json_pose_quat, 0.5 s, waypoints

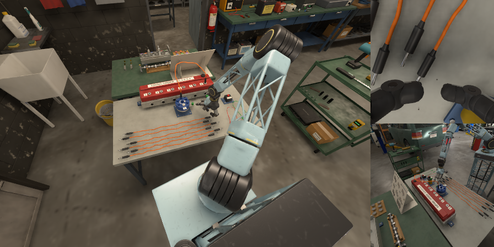R 611 -361 60, 11 -3 -99, 97 22 10, 21, tips 0 -23 158, 30 124 157, 0 21 160, -30 123 159. Base. Camera 5 171 974, 53 -27 -81, -45 -89 0
{"arm": {"position": [0.611, -0.361, 0.060], "rotation": [0.052, 0.624, 0.780, 0.023], "gripper": 0.021, "thumb": [0.000, -0.023, 0.158], "index": [0.030, 0.124, 0.157], "middle": [0.000, 0.021, 0.160], "ring": [-0.030, 0.123, 0.159]}, "base": [0.000, 0.000, 0.000]}

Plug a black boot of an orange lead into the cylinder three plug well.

{"arm": {"position": [0.600, -0.376, 0.012], "rotation": [0.052, 0.655, 0.753, 0.022], "gripper": 0.025, "thumb": [0.000, -0.025, 0.158], "middle": [0.000, 0.022, 0.160], "ring": [-0.030, 0.124, 0.157]}}
